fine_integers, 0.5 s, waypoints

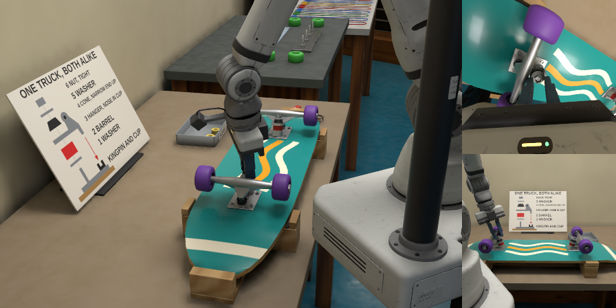R 296 271 959, 20 -16 -97, 96 -16 22, 20. Base. Camera -651 718 1489, 83 -36 -43, -41 -91 -3
29607,27100,95890,22145,18517,693,2001,0,0,0

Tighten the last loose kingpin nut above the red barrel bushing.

29661,27029,96650,18236,22325,24,1801,-8,7,0
